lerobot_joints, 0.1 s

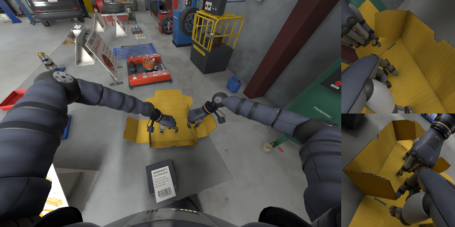R joints 69 44 -86 89 106 -56 -59, 508 -132 855, 0 0 -100, -5 100 0, 6, tips 14 32 124, 15 63 125, 6 43 68, -10 40 61, -22 39 55. L joints 95 17 -135 87 -31 18 113, 497 8 817, 1 -1 -100, -6 100 -1, 45, tips 15 -5 124, 14 -87 125, 6 -44 73, -10 -41 64, -22 -39 58. Torso joints 705. Base. Head 0 49. Camera 124 0 1414, 66 0 -75, 0 -100 0
{"right_j1.pos": 68.6, "right_j2.pos": 43.8, "right_j3.pos": -86.1, "right_j4.pos": 88.7, "right_j5.pos": 106.4, "right_j6.pos": -56.1, "right_j7.pos": -59.5, "right_grip.pos": 6, "right_thumb_x.pos": 13.8, "right_thumb_y.pos": 32.0, "right_thumb_z.pos": 124.2, "right_index_x.pos": 15.5, "right_index_y.pos": 62.7, "right_index_z.pos": 125.4, "right_middle_x.pos": 6.2, "right_middle_y.pos": 42.8, "right_middle_z.pos": 68.1, "right_ring_x.pos": -9.8, "right_ring_y.pos": 39.9, "right_ring_z.pos": 60.6, "right_little_x.pos": -21.7, "right_little_y.pos": 39.4, "right_little_z.pos": 55.0, "left_j1.pos": 95.1, "left_j2.pos": 17.5, "left_j3.pos": -135.3, "left_j4.pos": 87.2, "left_j5.pos": -30.9, "left_j6.pos": 17.5, "left_j7.pos": 112.9, "left_grip.pos": 47, "left_thumb_x.pos": 15.4, "left_thumb_y.pos": -4.8, "left_thumb_z.pos": 123.9, "left_index_x.pos": 14.5, "left_index_y.pos": -86.7, "left_index_z.pos": 125.0, "left_middle_x.pos": 6.5, "left_middle_y.pos": -43.7, "left_middle_z.pos": 73.0, "left_ring_x.pos": -9.9, "left_ring_y.pos": -40.8, "left_ring_z.pos": 64.4, "left_little_x.pos": -21.5, "left_little_y.pos": -39.1, "left_little_z.pos": 58.1, "t1.pos": 705.0, "forward.pos": 0.0, "left.pos": 0.0, "turn_left.pos": 0.0, "pan.pos": 0.0, "tilt.pos": 49.0}

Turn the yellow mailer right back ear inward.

{"right_j1.pos": 68.9, "right_j2.pos": 43.6, "right_j3.pos": -85.9, "right_j4.pos": 88.3, "right_j5.pos": 106.7, "right_j6.pos": -56.7, "right_j7.pos": -59.5, "right_grip.pos": 7, "right_thumb_x.pos": 14.9, "right_thumb_y.pos": 29.8, "right_thumb_z.pos": 124.4, "right_index_x.pos": 15.3, "right_index_y.pos": 64.1, "right_index_z.pos": 125.4, "right_middle_x.pos": 6.2, "right_middle_y.pos": 42.9, "right_middle_z.pos": 70.3, "right_ring_x.pos": -9.8, "right_ring_y.pos": 40.1, "right_ring_z.pos": 62.2, "right_little_x.pos": -21.8, "right_little_y.pos": 39.9, "right_little_z.pos": 56.4, "left_j1.pos": 92.5, "left_j2.pos": 17.7, "left_j3.pos": -134.8, "left_j4.pos": 85.6, "left_j5.pos": -31.3, "left_j6.pos": 18.0, "left_j7.pos": 111.4, "left_grip.pos": 47, "left_thumb_x.pos": 15.1, "left_thumb_y.pos": -6.4, "left_thumb_z.pos": 124.8, "left_index_x.pos": 15.3, "left_index_y.pos": -87.7, "left_index_z.pos": 125.6, "left_middle_x.pos": 6.5, "left_middle_y.pos": -43.7, "left_middle_z.pos": 72.2, "left_ring_x.pos": -10.0, "left_ring_y.pos": -41.0, "left_ring_z.pos": 63.8, "left_little_x.pos": -21.2, "left_little_y.pos": -39.1, "left_little_z.pos": 58.1, "t1.pos": 704.1, "forward.pos": 0.1, "left.pos": 0.0, "turn_left.pos": 0.0, "pan.pos": 0.0, "tilt.pos": 49.0}
